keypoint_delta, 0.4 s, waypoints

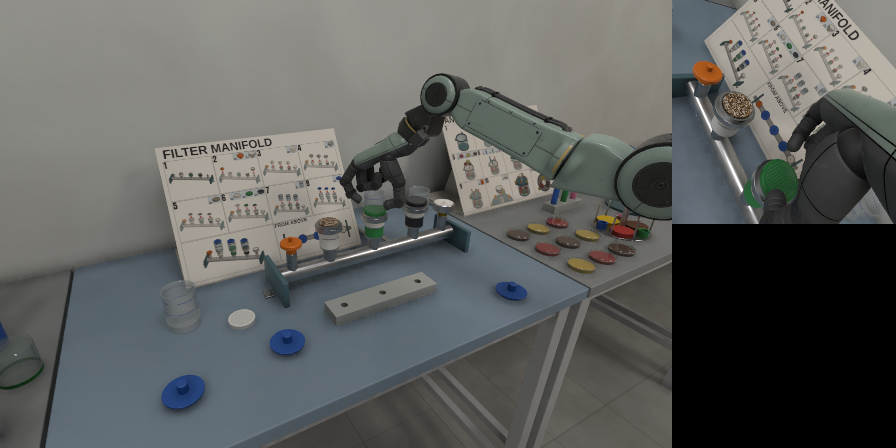R 77 323 764, 0 100 0, -87 0 49, 32, tips 22 20 132, 22 91 132, 8 53 79, -14 51 70. Camera 473, 0 43 90, 100 0 0

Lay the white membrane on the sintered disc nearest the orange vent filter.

R397430421503500498496500503t500500500i500501500m500499510r501498510
